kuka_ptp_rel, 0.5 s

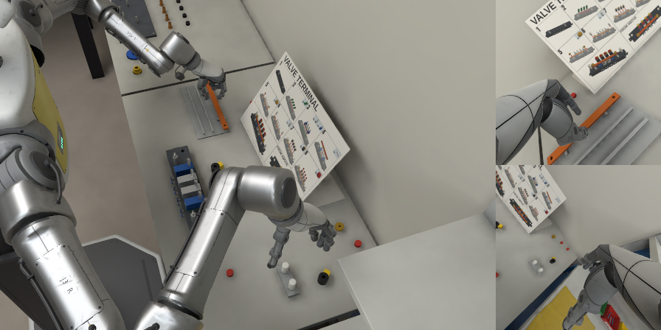R joints 33 85 -24 128 71 -84 32, 538 -432 370, -17 -25 -95, 95 21 -23, 104, tips 9 -10 133, 25 112 135, 6 113 135, -11 113 131. L joints 29 66 -64 112 22 -44 63, 576 316 75, -1 -1 -100, -98 21 1, 15, tips 15 -29 134, 16 -72 135, 6 -47 80, -11 -44 72. Torso joints 841. Base. Camera 295 -797 1221, 21 56 -80, 95 -32 2

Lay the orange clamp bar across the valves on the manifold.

L: PTP_REL {A1 -2.54, A2 -3.53, A3 2.42, A4 -3.70, A5 -3.67, A6 -3.81, A7 6.06}
L: GRIP(14.4)
